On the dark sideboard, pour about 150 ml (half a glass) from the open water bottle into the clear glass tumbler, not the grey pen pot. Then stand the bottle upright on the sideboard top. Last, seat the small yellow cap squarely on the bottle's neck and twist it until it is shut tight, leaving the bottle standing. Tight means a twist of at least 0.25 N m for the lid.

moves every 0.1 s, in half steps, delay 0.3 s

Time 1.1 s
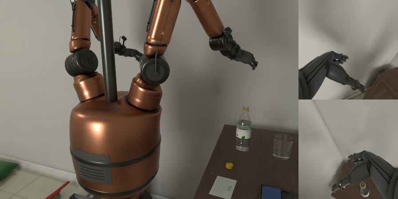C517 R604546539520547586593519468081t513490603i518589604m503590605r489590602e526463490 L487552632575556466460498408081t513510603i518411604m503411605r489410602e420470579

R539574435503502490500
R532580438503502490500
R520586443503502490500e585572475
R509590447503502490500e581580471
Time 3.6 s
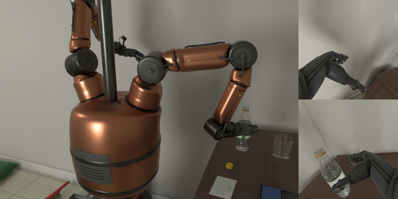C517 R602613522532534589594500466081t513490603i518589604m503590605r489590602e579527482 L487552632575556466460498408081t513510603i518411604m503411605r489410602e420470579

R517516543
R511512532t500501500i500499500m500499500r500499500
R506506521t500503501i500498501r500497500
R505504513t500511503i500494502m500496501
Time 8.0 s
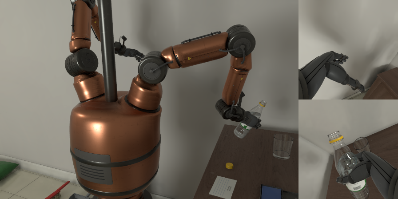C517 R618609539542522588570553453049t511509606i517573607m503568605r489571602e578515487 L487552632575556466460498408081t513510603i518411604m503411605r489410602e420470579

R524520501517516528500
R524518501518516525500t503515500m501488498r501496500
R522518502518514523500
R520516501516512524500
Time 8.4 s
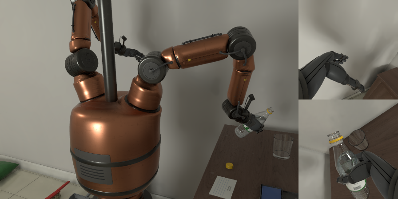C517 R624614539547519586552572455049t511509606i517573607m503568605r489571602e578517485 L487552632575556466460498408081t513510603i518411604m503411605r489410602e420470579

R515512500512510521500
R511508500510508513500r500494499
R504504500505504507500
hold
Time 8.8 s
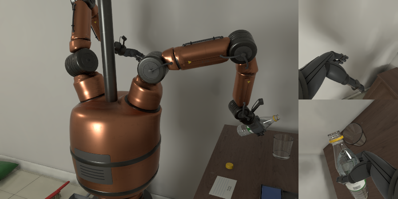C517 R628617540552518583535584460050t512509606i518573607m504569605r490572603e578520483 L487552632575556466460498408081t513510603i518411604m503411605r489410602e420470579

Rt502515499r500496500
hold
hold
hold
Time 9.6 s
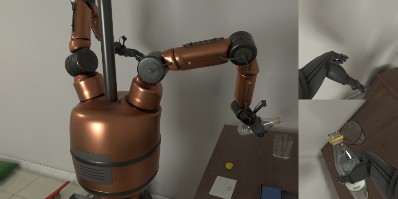C517 R629618540553518583532586461049t512509606i518574607m504569605r490571602e578521482 L487552632575556466460498408081t513510603i518411604m503411605r489410602e420470579

R499498498
hold
R497498499501500502500
R496498501504498505500
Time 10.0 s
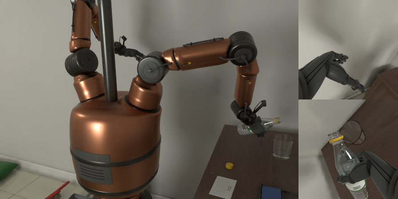C517 R629618540553517583532586461049t512509606i518574607m504569605r490571602e578521482 L487552632575556466460498408081t513510603i518411604m503411605r489410602e420470579

R494500502510498509500
R493504503517498515500
R492508501520498518500
R492506501523498519500t501520497i500493500m500488498
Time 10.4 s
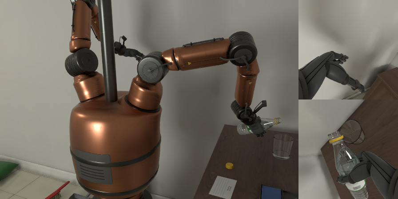C517 R628618540551516584529590466049t512509606i518574607m504569605r490571602e578522480 L487552632575556466460498408081t513510603i518411604m503411605r489410602e420470579

R493502503523498519500i500492499
R494496502520500518500
R498490501516500513500t502521496i500490499m500485497r500496499
R498488501510500509500t502522495i500490499m500482497
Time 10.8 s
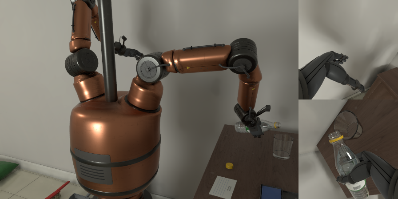C517 R627620541549510587518596479047t512511605i518572607m503569606r490572602e575529469 L487552632575556466460498408081t513510603i518411604m503411605r489410602e420470579

R498490501507500508500t502523495i500490499r500496500
R498492501507500506500t502524494i499489498m501480496r500496500
R500494500506500504500t502525494i500488498m501479496
R499496498503500503500
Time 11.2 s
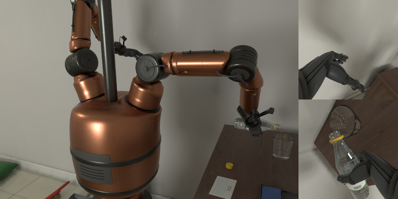C517 R627618541548506587510599487044t512512605i518568606m503568606r490572602e573532463 L487552632575556466460498408081t513510603i518411604m503411605r489410602e420470579

R498496501503500503500t503526494m500479495
R498496501503500503500
R498496501503500503500t503527494i499489498m500478495r500496500
R500496500503500503500
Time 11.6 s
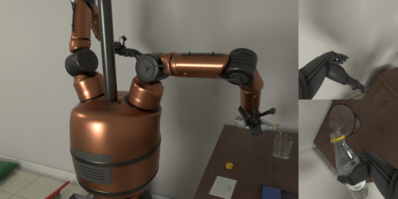C517 R627617541548505587508599490042t512512604i518566605m504567607r490571602e572534461 L487552632575556466460498408081t513510603i518411604m503411605r489410602e420470579

R500496500503500503500
R500494500
R498494501503500501500
R498496501503500503500
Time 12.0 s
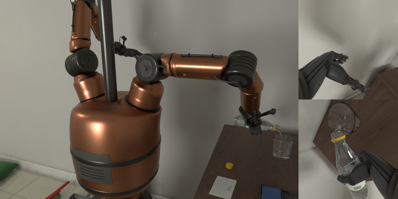C517 R627617541548504587506600492041t513512604i517565605m503566607r490570602e571536459 L487552632575556466460498408081t513510603i518411604m503411605r489410602e420470579

hold
R499496498503500503500
hold
R500496500
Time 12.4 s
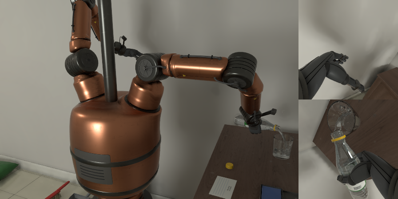C517 R627616541548503588505600494041t513512604i517565605m503566607r490570602e570537458 L487552632575556466460498408081t513510603i518411604m503411605r489410602e420470579

R500496500503500503500
R498494501
R497496499503500503500
R498496501t502528493i500489498m501478494r500496499
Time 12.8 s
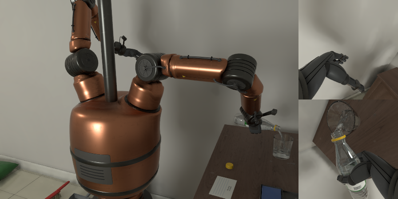C517 R627616541548502588504600496041t513512604i517565605m503566607r490570602e569538456 L487552632575556466460498408081t513510603i518411604m503411605r489410602e420470579

R500496500501500504500
hold
R499496498503500501500
R497496499503500503500i500488498m500479494
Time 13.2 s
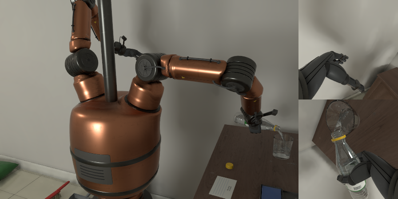C517 R627615541548502588502600497040t513512604i517565605m504565608r489569602e569539455 L487552632575556466460498408081t513510603i518411604m503411605r489410602e420470579

R499496498503500503500
R500496500
R500498500500500500500
R499504503494500496500
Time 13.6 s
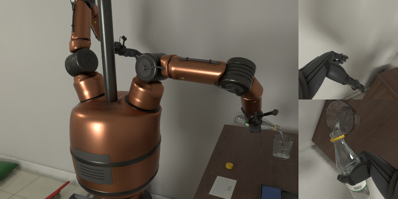C517 R627615541548501588500600499039t513513604i517565605m503564608r489569602e568540454 L487552632575556466460498408081t513510603i518411604m503411605r489410602e420470579

R498510501488500492500
R498514501482500486500e531456552
R499516498477500481500e537446572
R501510497474500478500e532442578
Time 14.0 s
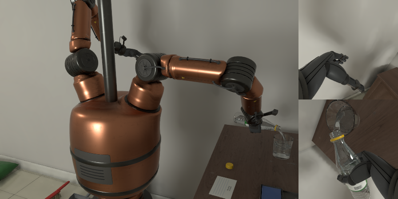C517 R627616541548503588503600495039t513513604i517565605m503563608r489569602e570537457 L487552632575556466460498408081t513510603i518411604m503411605r489410602e420470579

R503504497472500479500e527448580
R504494494472500479500
R506488493477500481500
R504486494482500486500
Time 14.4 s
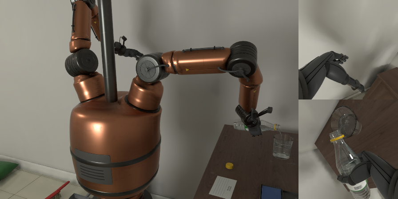C517 R627619541549511587519595477039t513513604i517564605m503563608r489569602e576526472 L487552632575556466460498408081t513510603i518411604m503411605r489410602e420470579

R502488495488500492500
R501494497494500496500
hold
hold
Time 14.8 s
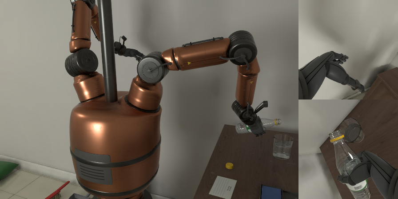C517 R628617540550517585530588464039t513513604i517564605m503563608r489569602e578520481 L487552632575556466460498408081t513510603i518411604m503411605r489410602e420470579

hold
hold
hold
hold
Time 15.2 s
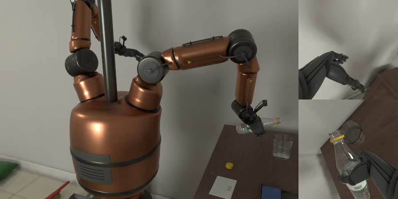C517 R628617540551518584531588463039t513513604i517564604m503563608r489569602e578519482 L487552632575556466460498408081t513510603i518411604m503411605r489410602e420470579

hold
hold
hold
hold
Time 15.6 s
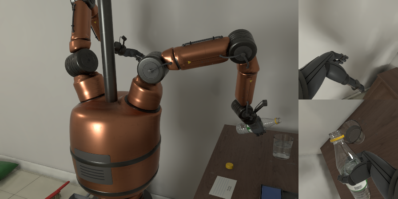C517 R628617540551518584530588463039t513513604i517564604m503563608r489569602e578519482 L487552632575556466460498408081t513510603i518411604m503411605r489410602e420470579

hold
hold
hold
hold
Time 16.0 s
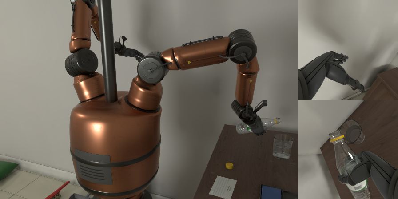C517 R628617540551518584530588463039t513513604i517564604m503563608r489569602e578519482 L487552632575556466460498408081t513510603i518411604m503411605r489410602e420470579

hold
hold
hold
hold
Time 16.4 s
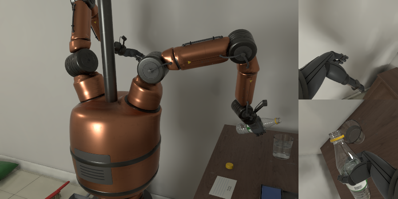C517 R628617540551518584530588463039t513513604i517564604m503563608r489569602e578519482 L487552632575556466460498408081t513510603i518411604m503411605r489410602e420470579

hold
hold
hold
hold
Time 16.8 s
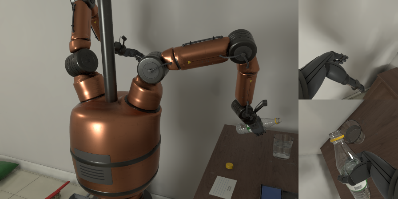C517 R628617540551518584530588463039t513513604i517564604m503563608r489569602e578519482 L487552632575556466460498408081t513510603i518411604m503411605r489410602e420470579

hold
hold
hold
hold
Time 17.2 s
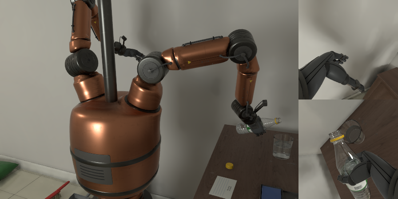C517 R628617540551518584530588463039t513513604i517564604m503563608r489569602e578519482 L487552632575556466460498408081t513510603i518411604m503411605r489410602e420470579

hold
hold
hold
hold
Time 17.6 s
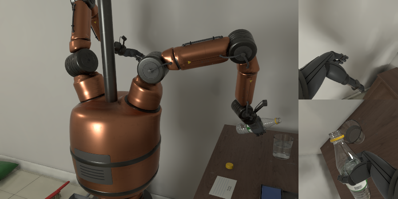C517 R628617540551518584530588463039t513513604i517564604m503563608r489569602e578519482 L487552632575556466460498408081t513510603i518411604m503411605r489410602e420470579

hold
hold
hold
hold
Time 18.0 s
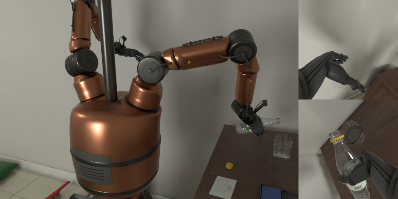C517 R628617540551518584530588463039t513513604i517564604m503563608r489569602e578519482 L487552632575556466460498408081t513510603i518411604m503411605r489410602e420470579

hold
hold
hold
hold
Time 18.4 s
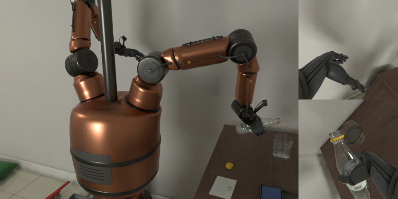C517 R628617540551518584530588463039t513513604i517564604m503563608r489569602e578519482 L487552632575556466460498408081t513510603i518411604m503411605r489410602e420470579

hold
hold
hold
hold
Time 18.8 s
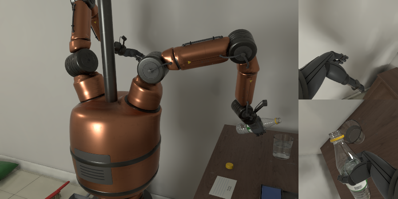C517 R628617540551518584530588463039t513513604i517564604m503563608r489569602e578519482 L487552632575556466460498408081t513510603i518411604m503411605r489410602e420470579

hold
R496494501499498498500
R491492504495496493500
R483488507490492487500
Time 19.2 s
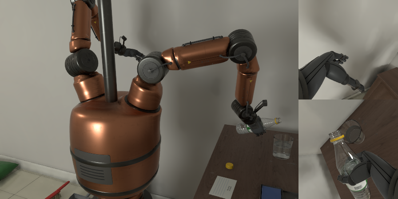C517 R628617540551518584531588463039t513513604i517564604m503563608r489569602e578519482 L487552632575556466460498408081t513510603i518411604m503411605r489410602e420470579

R478486509486490480500
R474484510482488475500
R472482511481486473500
R472480511481486473500
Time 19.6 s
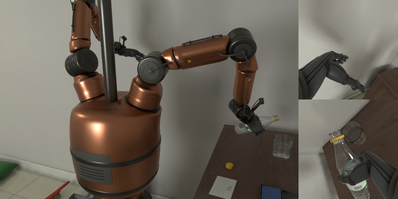C517 R625615541548518586541582460038t513513604i517564604m503563608r489569602e578518485 L487552632575556466460498408081t513510603i518411604m503411605r489410602e420470579

R472480511483486472500
R471480514483486472500
R470480512481486473500
R471480514480486471500
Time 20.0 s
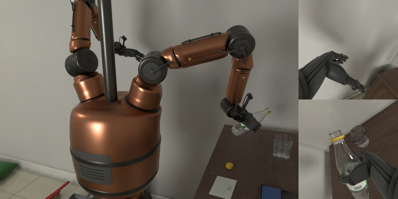C517 R619612544543521588561565454038t513513604i517564604m503563608r489569602e578516490 L487552632575556466460498408081t513510603i518411604m503411605r489410602e420470579

R470484512480486471500
R469486514481486473500
R469488514481486473500
R469496514481484473500
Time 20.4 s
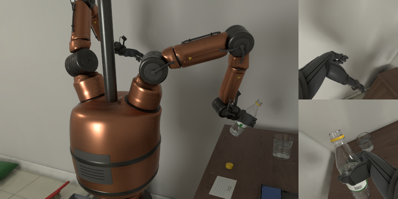C517 R612608546539525589577543454038t513513604i517564604m503563608r489569602e579516495 L487552632575556466460498408081t513510603i518411604m503411605r489410602e420470579

R470508512481484473500
R478518509481486473500
R487528505483486472500
R494538502488490479500
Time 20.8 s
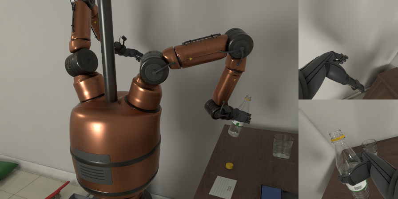C517 R606608549535530589589519458038t513513604i517564604m503563608r489569602e580520500 L487552632575556466460498408081t513510603i518411604m503411605r489410602e420470579

R498542501491494488500
R500532500495498493500t502528493r500496500
R500520500
R499512498
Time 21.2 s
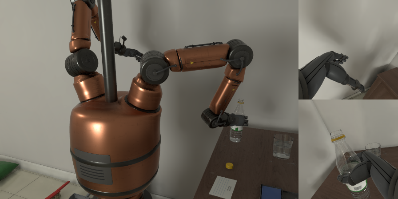C517 R604616550533534588593501464038t513513604i517564604m503563608r489569602e582531503 L487552632575556466460498408081t513510603i518411604m503411605r489410602e420470579

R501506497
hold
hold
hold
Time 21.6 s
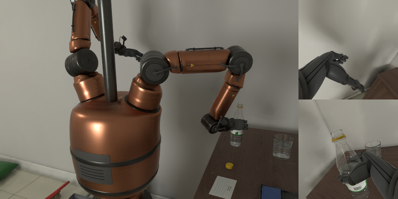C517 R604619550534534588593500464038t514513604i517564604m503563608r489568602e582535503 L487552632575556466460498408081t513510603i518411604m503411605r489410602e420470579

Rt500528493r501496500
Rt500520496i500492499m501487496r501497500 L501500497
Rt500506499i500498500m500496499r500499500 L506502493
R500500500t500499500i500501500m500501500r500501500 L516508487499502498500
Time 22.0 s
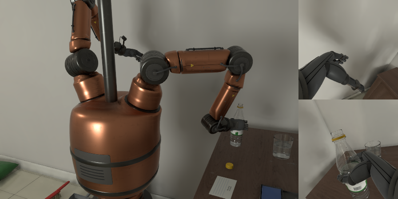C517 R604619550534534588593500464038t514513604i517564604m503562608r489568602e582535503 L487552632575556466460498408081t513510603i518411604m503411605r489410602e420470579

Rt500498500i500504500m500503500r500504500 L532516479499504498500
Rt500497500i500505500m500506499r500506500 L546522469499504496500
Rt500485500i500519500m500522496r500516500 L554526462499504496500
Rt500480499i500525498m500527496r500516500 L558530460499504496500
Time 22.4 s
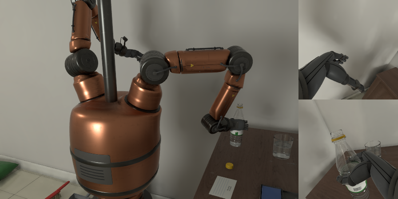C517 R604619550534534588593500464044t514509604i517566605m503565608r489570602e582535503 L490554629575556465459498409081t513510603i518411604m503411605r489410602e422471580

Rt500482498i500517499m500520498 L559530460499506496500
Rt499485494i500504500m500507499r500506500 L559530460499506496500
Rt499490495i501499501r500503500 L559530460497506497500
Rt499494496 L559530458497506497500
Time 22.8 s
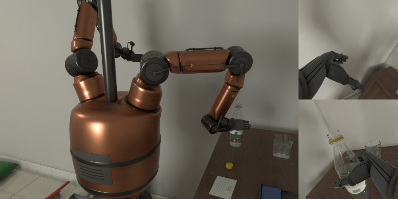C517 R604619550534534588593500464081t514490603i517590604m503590605r489587602e582535503 L503560621575553461455498410081t513510603i518411604m503411605r489410602e430474583

Rt500499499m500499500 L559528458499504496500
R499498496t500507504 L559528458499504496500
R493496488t500508504 L559530460499504496500
R487494473 L559530460498506494500
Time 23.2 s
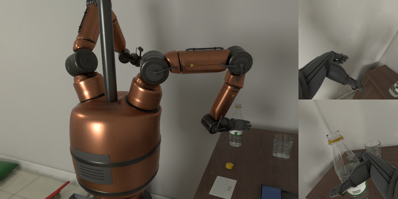C517 R604619550534534588593500464081t513481599i518588605m503590605r489590602e582535503 L517567611575550457452498413081t513510603i518411604m503411605r489410602e441478585

R479490446 L559530460498506494500
R472486429498498501500 L558530460499506496500
R473484431489492500500 L559528458499506496500
R477484442480486497500 L559528458499504496500
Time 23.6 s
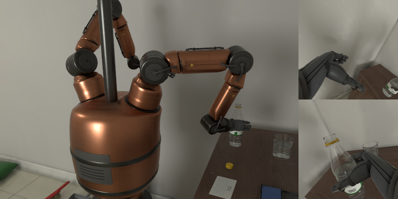C517 R601618541534534588593500464081t513489603i518588605m503590605r489590602e582534500 L530574602575547453448498415081t513510603i518411604m503411605r489410602e453484586

R482486453473482496500 L559530460497504497500
R484490459471478496500t500512502i500493501m500492500r500493500 L558530460497504497500
R485490463469478497500t500518502i500488501m500487500r500488500 L559530460499506496500
R485490463469478497500m500488500r500488500e492460512 L559530460499506496500
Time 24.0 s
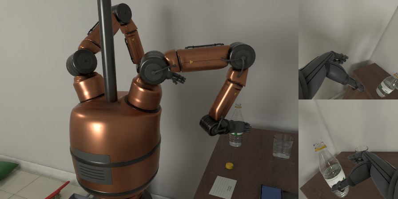C517 R597615530527545585596494473081t513489603i518588605m503590605r489590602e581527495 L541579594574545450445498417081t513510603i518411604m503411605r489410602e464491585

R485492463468478495500t500505500i500494498m500489500r500489500e492462507 L559528458499506496500
R484492465468478495500t500503500i500495499m500495500r500495500e491464504 L558530460499504496500
R482494464469478497500i500497500m500496500r500496500 L559530458498504494500
R482494464469478497500t500505500i500499500m500499500 L558530460499504496500
